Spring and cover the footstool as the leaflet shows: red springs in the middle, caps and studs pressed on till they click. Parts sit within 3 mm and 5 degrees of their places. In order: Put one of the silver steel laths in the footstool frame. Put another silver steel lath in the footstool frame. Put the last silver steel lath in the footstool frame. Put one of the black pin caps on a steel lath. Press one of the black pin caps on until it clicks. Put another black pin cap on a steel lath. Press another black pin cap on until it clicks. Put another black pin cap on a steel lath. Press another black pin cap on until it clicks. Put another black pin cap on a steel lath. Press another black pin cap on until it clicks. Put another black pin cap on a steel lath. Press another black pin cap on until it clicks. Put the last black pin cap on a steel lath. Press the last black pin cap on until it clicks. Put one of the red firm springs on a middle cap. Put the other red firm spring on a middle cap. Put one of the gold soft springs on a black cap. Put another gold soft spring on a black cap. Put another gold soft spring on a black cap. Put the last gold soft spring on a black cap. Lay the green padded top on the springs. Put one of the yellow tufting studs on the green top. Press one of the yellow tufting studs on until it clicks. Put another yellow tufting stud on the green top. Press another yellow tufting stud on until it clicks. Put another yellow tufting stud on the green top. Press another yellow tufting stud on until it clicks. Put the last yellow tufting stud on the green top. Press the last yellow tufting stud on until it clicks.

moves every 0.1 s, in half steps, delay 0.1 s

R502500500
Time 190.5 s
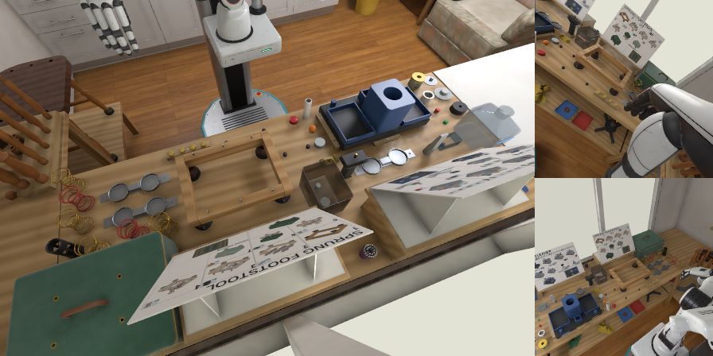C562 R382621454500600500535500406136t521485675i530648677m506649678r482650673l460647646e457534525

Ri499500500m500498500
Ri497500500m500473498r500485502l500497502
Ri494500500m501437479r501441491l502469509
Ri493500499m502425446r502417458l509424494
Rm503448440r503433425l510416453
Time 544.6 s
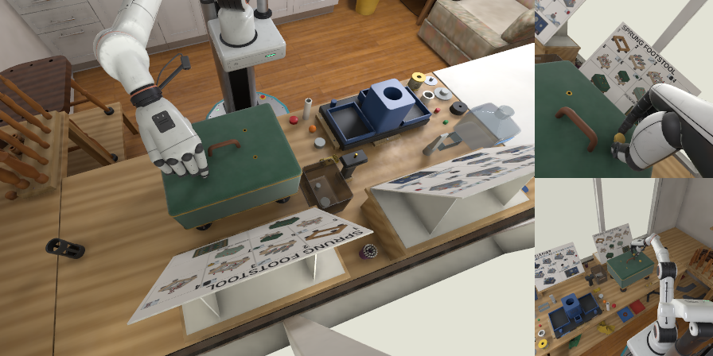C562 R454635330507599489554487417008t523545676i522585678m510563592r486560582l469559574e451558461

Rt499499500i500501500
Rt499498500i500501500
Rt500497500i500502500
Rt500497500i500503500
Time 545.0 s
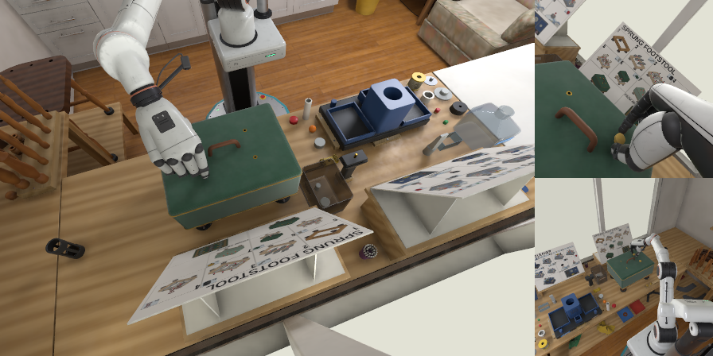C562 R454635330507599489554487417010t522544676i522587678m510563592r486560582l469559574e451558461

Rt499491500i499509500m500498504r500498503l501498503
Rt499486500i499512500m500499507r500496505l501497504
Rt499485500m499500505r500498509l500499503
Rt500488500m499500503l500499502
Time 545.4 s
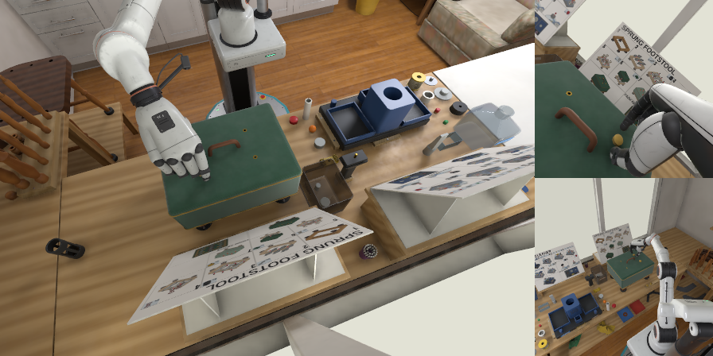C562 R454635330507599489554487417024t521534676i521598678m510561597r486557586l470556578e451558461

Rm500500503r500501505l500500502
Rm500500503r500500503l501500502
Rt500497501m500500503l501500502
Rt500499501m500500503l501500502
Rm500500503r500500501l500500502
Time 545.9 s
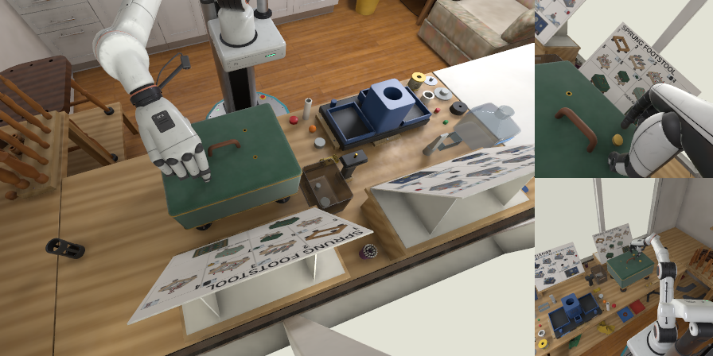C562 R454635330507599489554487417032t521527676i521600678m509561601r486557593l470556581e451559461

Rt500500501m500500503l500500503
R501494502t500501501m500501503
R501482502l501500502
R505476496502498501500t500503500
R511480486506498505500t500504500
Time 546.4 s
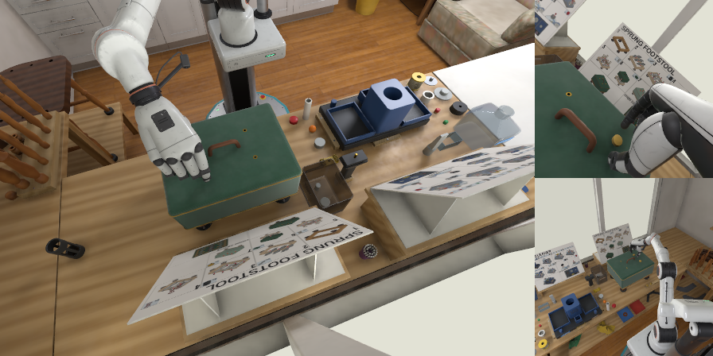C562 R454633330507599489554487417031t521528677i521600678m509562605r486557594l470556584e451558461

R517492478508500506500t500504499
R518496476508500506500
R516496476509500508500
R516498476509500508500
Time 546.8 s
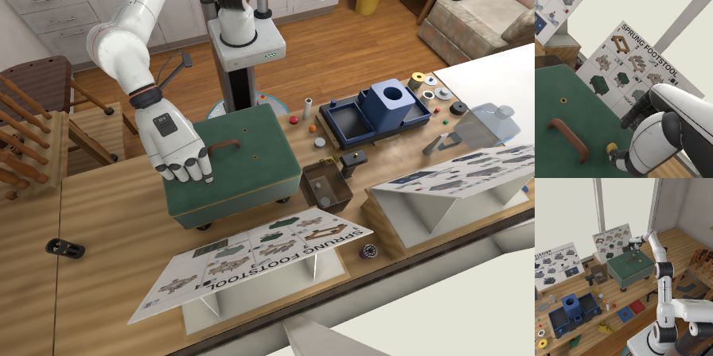C562 R456631326504600495555494417027t522533677i521600678m509562605r486557594l470556584e452564455

R514500483506500505500
R507498494502500501500
hold
hold
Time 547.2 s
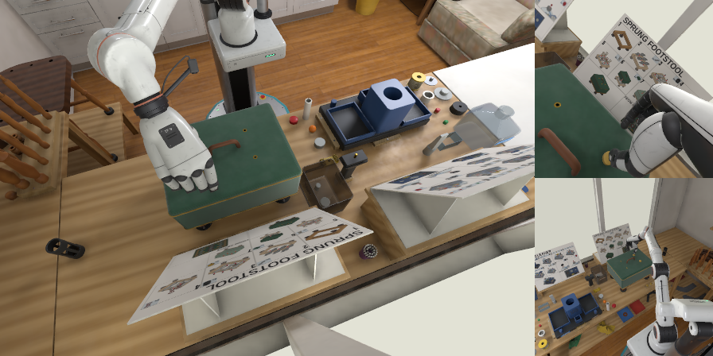C562 R459631322500600500555500417027t522533676i521600678m509562605r486557594l470556584e453571449

hold
R499502502
R499510502
R501516502
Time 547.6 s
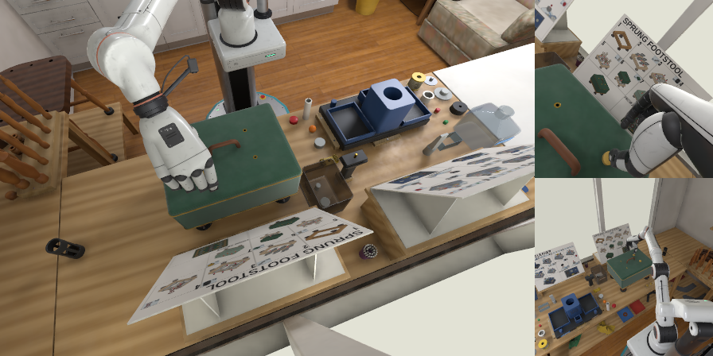C562 R458631322500600500555500417027t522533676i521600678m509562605r486557594l470556584e453571449

R501518502
R501522502
R501524502
R501524502500500500500
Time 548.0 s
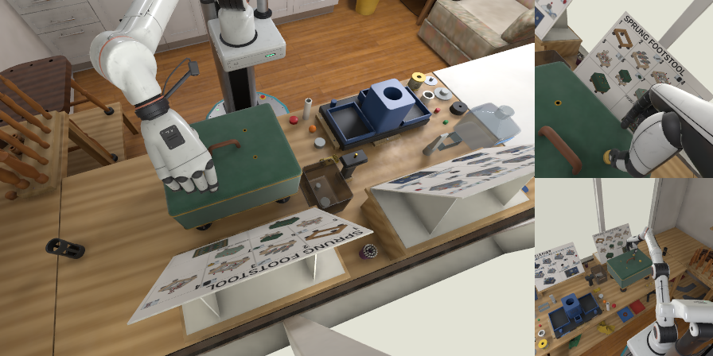C562 R458633322500600500555500416027t522533676i521600678m509562605r486557594l470556584e453571449

hold
R500524500t500499501
hold
hold
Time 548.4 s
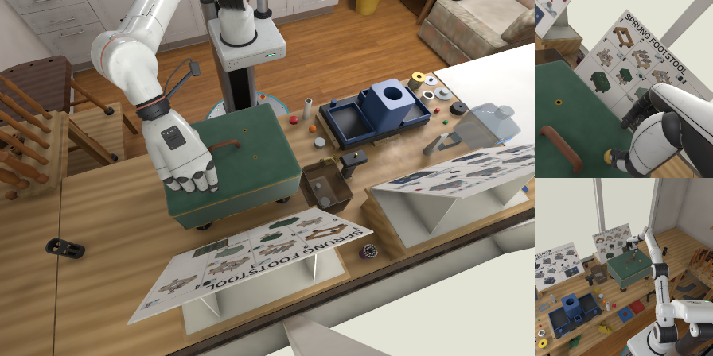C562 R458633323499600501555501416026t521534676i521600678m509562605r486557594l470556584e454572448

R500488500t501498502
R497478505t501499501i500499500
R484476530495502497500
R468480562495504497500t500501499
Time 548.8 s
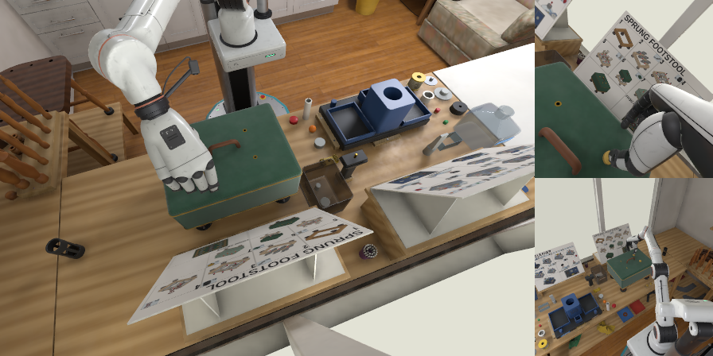C562 R458632323499600501555502416028t522532677i521600678m509562605r486557594l470556584e454572449

R457482581495506497500
R454484591497506497500
R453488593499504498500
R453488593499504498500
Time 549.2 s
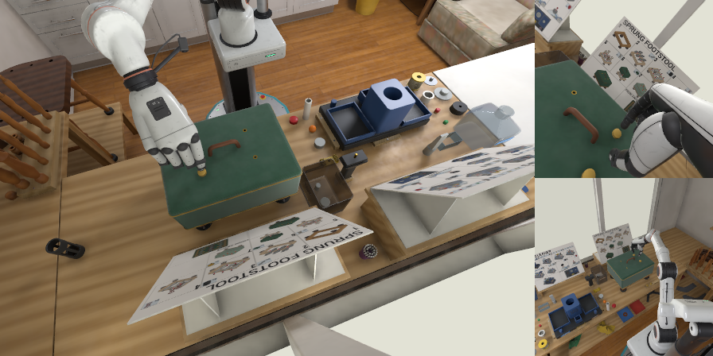C562 R450628338501600497551497414026t522533677i521600678m509562605r486557594l470556584e452554465

R453488593499506498500
R454486593499506498500
R453492595501504498500
R453500593501504498500
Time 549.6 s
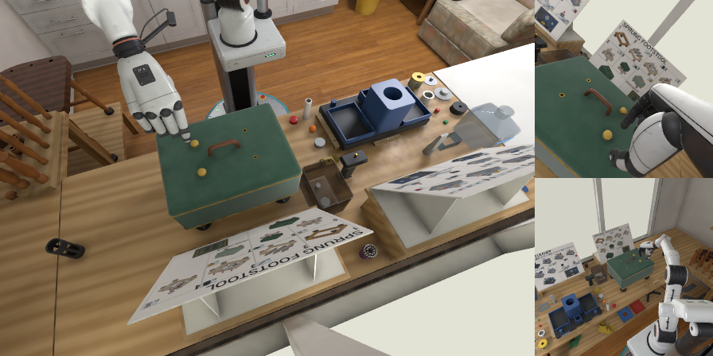C562 R439626358502600494547493412026t522533676i521600678m509562605r486557594l470556584e452543483

R454514591502506499500
R455530588502506499500
R461550578501504498500
R467568564501504498500
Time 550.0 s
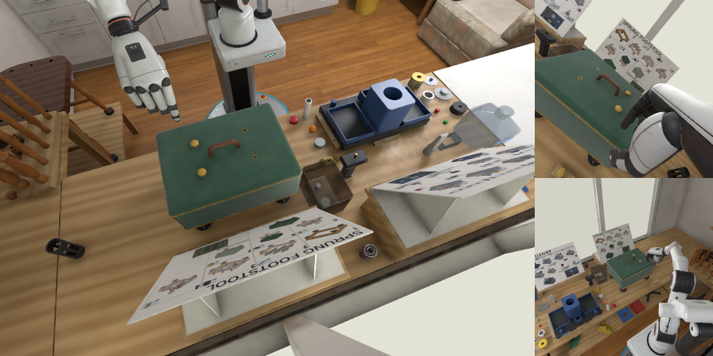C562 R429629378503600492543491410026t522533676i521600678m509562605r486557594l470556584e454538498

R475586549502504499500
R485596534500506500500
R493600519499506498500
R497602511498506499500
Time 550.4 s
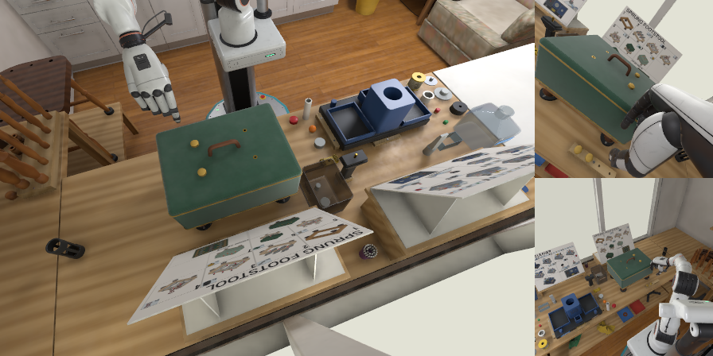C562 R423644388504599491540490409026t522533676i521600678m509562605r486557594l470556584e452538499

R501602504498506501500
R502602501498506501500
R502594501496504501500
R502586501496504499500
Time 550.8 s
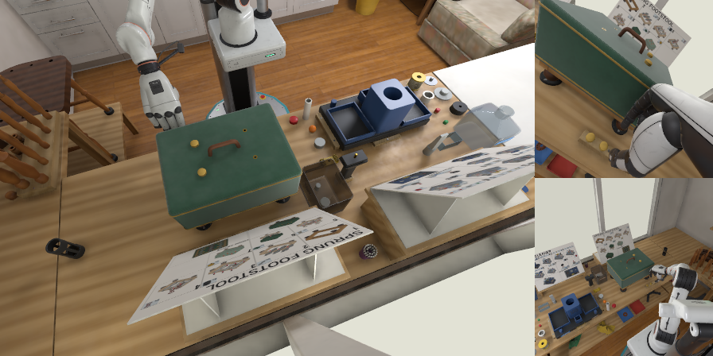C562 R423670389505599489535488407026t522533676i521600678m509562605r486557594l470556584e445542489

R502570501496504499500
R501552502496504501500
R502526501
R502506499
